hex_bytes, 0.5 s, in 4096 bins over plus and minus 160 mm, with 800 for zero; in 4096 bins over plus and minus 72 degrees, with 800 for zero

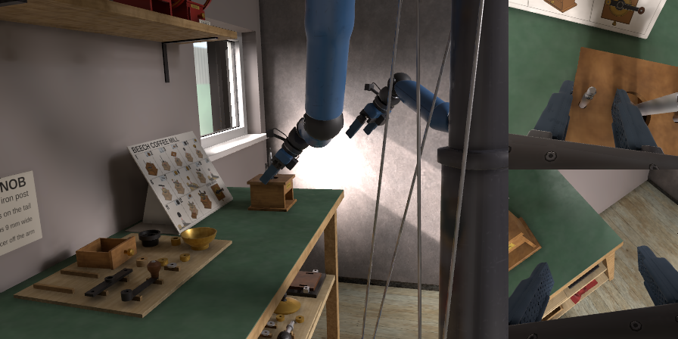R 360 178 1593, -47 71 53, 74 0 67, 94. L 26 307 1506, -62 74 25, 33 -5 94, 44. Base. Camera 1219, -1 18 98, 100 6 0

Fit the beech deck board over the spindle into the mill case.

8008008008008008000007FE7FE8058008008005F1800800800
